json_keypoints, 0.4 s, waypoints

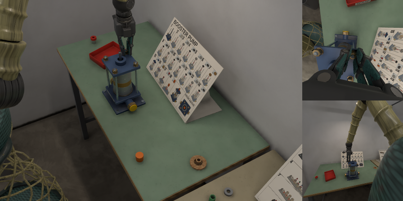R 645 -322 239, -1 1 -100, 68 -73 -1, 16. Base. Camera -356 -935 1112, 63 31 -71, 44 -90 0
{"arm": {"points": [645.7, -323.1, 358.6, 632.5, -308.7, 238.9, 656.7, -334.9, 238.4]}, "base": [0.0, 0.0, 0.000]}

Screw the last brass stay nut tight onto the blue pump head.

{"arm": {"points": [646.2, -322.9, 360.3, 622.4, -316.1, 240.7, 666.7, -328.8, 240.0]}, "base": [0.0, 0.0, 0.001]}
